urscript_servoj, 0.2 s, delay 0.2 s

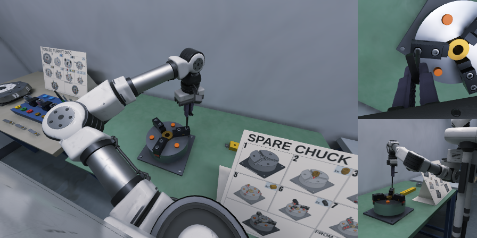R joints -78 105 72 112 69 100 -87, 639 133 258, 0 0 -100, -74 67 0, 8. Torso joints 668. Base. Camera 247 29 614, 67 25 -70, 35 -94 0
servoj([-1.3585, 1.8344, 1.2490, 1.9634, 1.1960, 1.7522, -1.5232])
rq_move(237)
set_torso([0.668])
set_base([0.000, 0.000, 0.0000])

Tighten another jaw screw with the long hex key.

servoj([-1.3652, 1.8323, 1.2458, 1.9627, 1.2013, 1.7597, -0.5653])
rq_move(255)
set_torso([0.667])
set_base([0.000, 0.000, -0.0001])
